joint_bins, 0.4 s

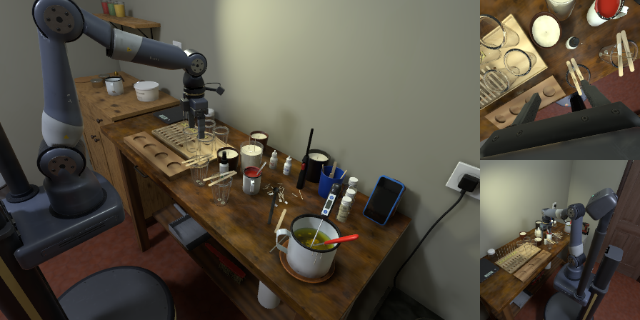R joints 17 19 87 0 74 -1, 445 -121 195, 0 0 -100, -27 -96 1, 82. Torso joints 532. Base. Camera -57 -816 618, 61 58 -54, 71 -70 4

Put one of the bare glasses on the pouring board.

86 148 115 128 120 196 190 128 128 128 128
